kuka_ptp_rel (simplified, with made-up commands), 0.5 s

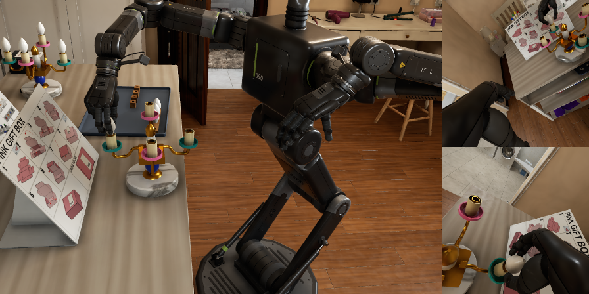R joints 103 41 -104 92 100 -48 1, 529 -118 1065, -3 1 -100, 66 75 -1, 32, tips 15 23 124, 24 69 125, 6 70 125, -10 41 56, -22 41 51. L joints 69 121 -39 140 116 -64 9, 236 341 1183, 1 0 -100, -94 34 -1, 96, tips 15 12 123, 21 -106 124, 4 -106 125, -13 -107 122, -28 -104 102. Torso joints 358. Base. Camera 857 911 1652, -48 -70 -52, -84 54 5

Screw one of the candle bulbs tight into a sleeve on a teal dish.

R: PTP_REL {A1 -13.04, A2 -11.38, A3 20.57, A4 -26.72, A5 16.18, A6 -33.10, A7 -60.51}
R: GRIP(33.2)
R: SET_index({index_x 0.0, index_y 2.7, index_z 0.2})
R: SET_middle({middle_x 1.0, middle_y 0.1, middle_z 0.1})
R: SET_ring({ring_x -0.1, ring_y -2.1, ring_z 8.2})
R: SET_little({little_x -0.4, little_y -1.6, little_z 4.7})
L: PTP_REL {A1 0.07, A2 0.03, A3 -0.02, A4 0.00, A5 0.05, A6 -0.03, A7 -0.04}
